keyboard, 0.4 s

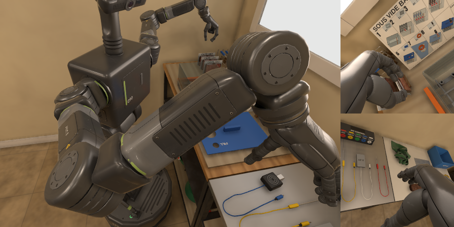R 217 291 182, 0 100 0, 92 0 -40, 96, tips 15 -12 123, 21 106 124, 4 106 125, -13 107 122, -28 104 102. L 261 404 1189, -9 100 -3, -99 -9 -12, 24, tips 15 -27 124, 24 -66 126, 7 -66 125, -10 -40 66, -21 -39 59. Base. Camera 719, 2 66 75, 100 -4 0

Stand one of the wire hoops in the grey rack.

R> a1 r1 w2 L> f1 w2 B -57 97 -7.4
